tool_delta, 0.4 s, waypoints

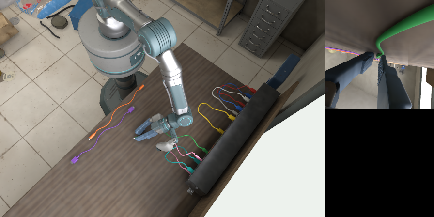R -101 1048 284, -84 46 -29, 27 -10 -96, 16. Base. Camera 1067, 1 92 38, 100 -1 0

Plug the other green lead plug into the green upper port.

R502499502500500500490 B500500500
